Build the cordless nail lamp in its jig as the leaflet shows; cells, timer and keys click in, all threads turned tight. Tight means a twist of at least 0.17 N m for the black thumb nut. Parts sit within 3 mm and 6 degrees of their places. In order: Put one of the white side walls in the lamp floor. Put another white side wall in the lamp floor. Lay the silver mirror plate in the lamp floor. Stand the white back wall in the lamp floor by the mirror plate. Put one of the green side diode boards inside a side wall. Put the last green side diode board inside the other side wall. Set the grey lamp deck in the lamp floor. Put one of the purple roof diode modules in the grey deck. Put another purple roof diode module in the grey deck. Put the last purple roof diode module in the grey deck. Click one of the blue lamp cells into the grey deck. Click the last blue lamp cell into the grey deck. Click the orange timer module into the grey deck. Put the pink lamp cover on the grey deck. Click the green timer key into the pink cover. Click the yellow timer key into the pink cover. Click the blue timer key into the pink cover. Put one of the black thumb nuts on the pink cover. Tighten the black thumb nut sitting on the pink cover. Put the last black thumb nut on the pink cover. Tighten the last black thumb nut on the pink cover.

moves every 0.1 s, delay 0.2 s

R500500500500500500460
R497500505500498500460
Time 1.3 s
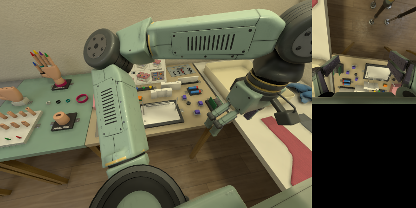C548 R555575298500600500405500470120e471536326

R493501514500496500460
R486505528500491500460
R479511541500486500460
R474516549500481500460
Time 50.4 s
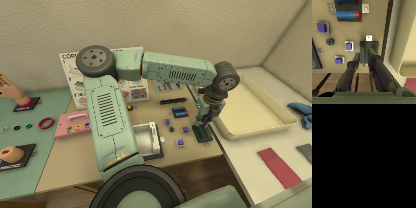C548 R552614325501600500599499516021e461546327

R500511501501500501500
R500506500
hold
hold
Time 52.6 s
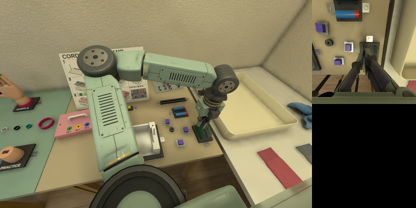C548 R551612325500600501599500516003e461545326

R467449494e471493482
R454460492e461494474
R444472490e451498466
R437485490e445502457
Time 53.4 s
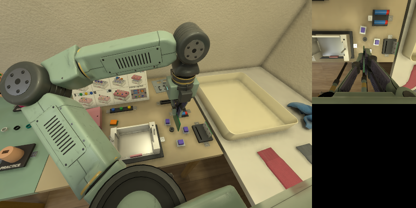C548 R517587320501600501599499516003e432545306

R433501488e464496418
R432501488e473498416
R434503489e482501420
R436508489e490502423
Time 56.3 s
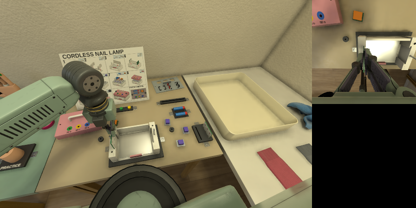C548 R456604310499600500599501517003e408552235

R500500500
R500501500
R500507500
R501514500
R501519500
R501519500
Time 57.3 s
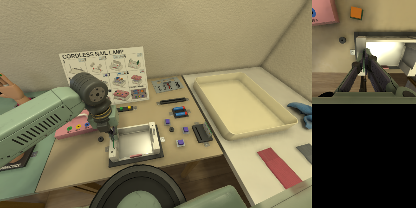C548 R457613310499600500599501517003e407555235

hold
hold
R500500500500500500510
R500500500500500500507
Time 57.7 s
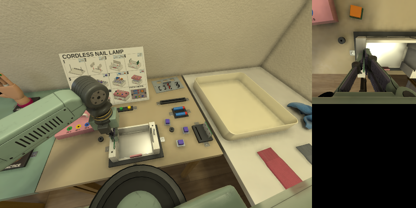C548 R457614310499600500599501517003e407556235

hold
hold
hold
hold
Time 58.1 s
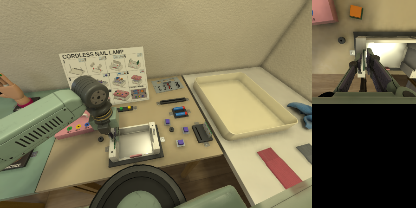C548 R457614310499600500599501517013e407556235

R500490500500502500500
R501477500500505500507
R504460501500513500500
R509450501500522500500
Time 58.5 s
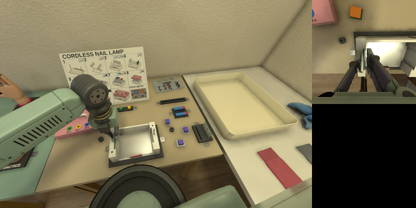C548 R457610310499600500599501514014e407554235

R520450504500529500500
R533458506499533500500
R547474508499536500500
R556488509499538500500
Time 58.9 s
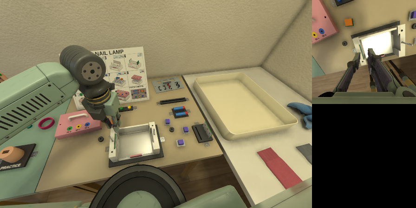C548 R464591312499600501597501478020e408548243

R559497510499540499500
R558499510500541499500
R556499510500541499500
R555499509500540499500
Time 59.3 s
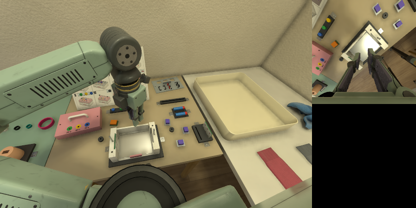C548 R487587315499600500571501429020e412544269

R554499509500540499500
R554500509500541499500
R553499509500541500500
R553499509500541500500
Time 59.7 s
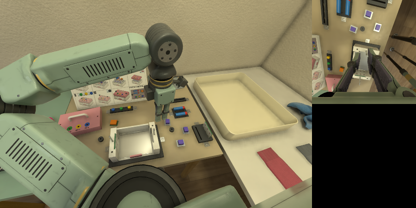C548 R509587318500600500522501402020e424543295

R554499509500540499500
R553499509500539499500
R556499509500540499500
R556500510500540499500
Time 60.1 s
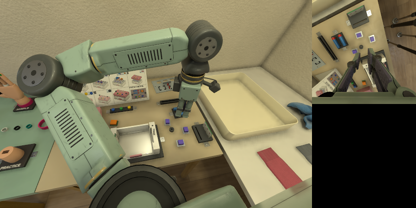C548 R531586322500600500465500406020e444544316

R554504510500538499500
R549512509500536500500
R539530506501535499500e534510516
R528547505501534499500e521517512
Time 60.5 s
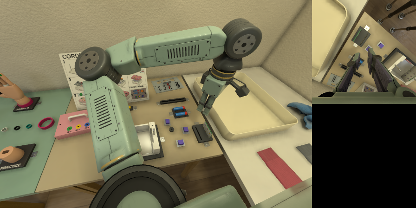C548 R553588325499600499421499438020e466548329

R514553504501529499500
R507549502500523499500
R502538501500516499500
R500524500500509499500
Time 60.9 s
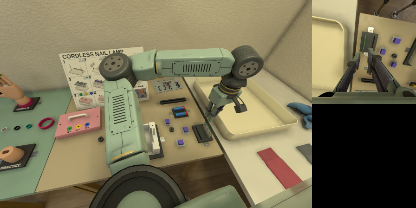C548 R562607326499600500403499476020e472557333

R499511500
R500504500500501500500
hold
R500500500
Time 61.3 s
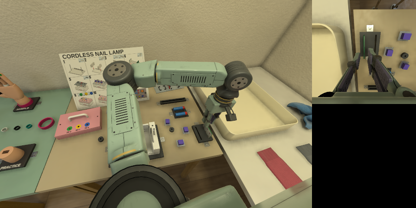C548 R562614326500600500401500484020e472561334

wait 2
R499506500
R499512501
R499514501
R500511501501500500500
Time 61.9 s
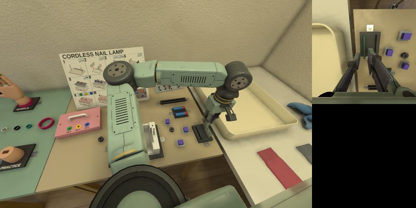C548 R562616327500600500401500484020e472562334

R500506500
hold
hold
R500500500500500500480
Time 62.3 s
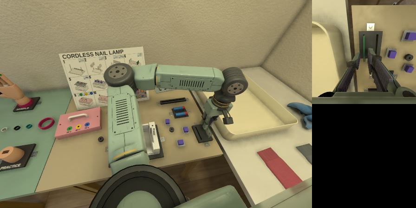C548 R561619327500600501401500484020e471563334

hold
hold
hold
hold
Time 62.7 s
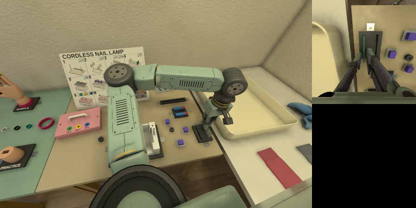C548 R561619327500600501401500484007e471563334

hold
hold
hold
hold
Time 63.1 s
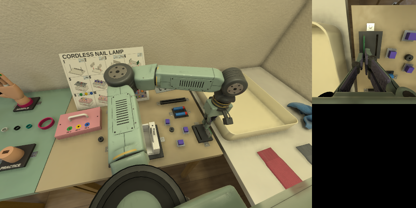C548 R561619327500600501401500484003e471563334

hold
R500491500
R500481500
R500474500
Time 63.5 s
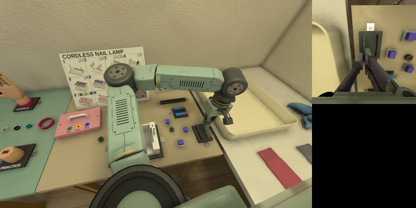C548 R561618327500600501401500484003e471562334

R500472500
R500472500
R499473500
R492476499
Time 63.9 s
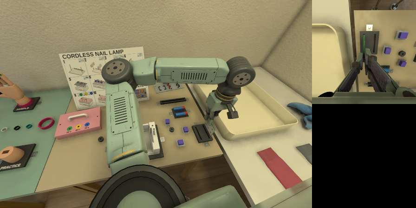C548 R561607327500600501401500484003e472557333

R483479497
R467480494
R454479492e456487479
R444478491e446482469
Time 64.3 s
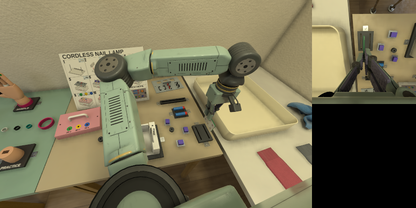C548 R554598326500600501401500484003e465553331

R440477490e445488465
R440478490e447492461
R439477490e447489453
R440477490e452493452
